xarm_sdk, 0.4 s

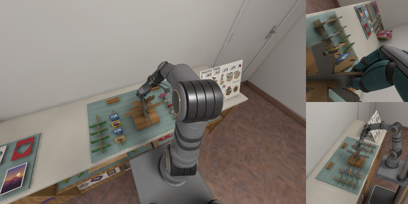R 441 9 254, 33 2 -94, -4 100 1, 2, tips 12 33 105, 18 47 106, 3 47 105. Base. Head -23 51. Camera 9 129 745, 58 -25 -78, -39 -92 0
arm.set_servo_cartesian([441.3, 8.7, 254.1, 179.5, 19.3, -178.0])
arm.set_gripper_position(18)
arm.move_thumb(12.1, 32.7, 105.1)
arm.move_index(17.7, 47.0, 105.7)
arm.move_middle(3.1, 46.9, 105.4)
base.move(0.0, 0.0, 0.0)
head.move(-23.2, 50.9)

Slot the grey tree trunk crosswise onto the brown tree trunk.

arm.set_servo_cartesian([441.9, 9.1, 244.7, 179.6, 19.3, -178.0])
arm.set_gripper_position(0)
arm.move_thumb(13.1, 42.4, 102.1)
arm.move_index(17.7, 40.8, 103.8)
arm.move_middle(3.6, 42.6, 103.0)
head.move(-23.1, 50.8)
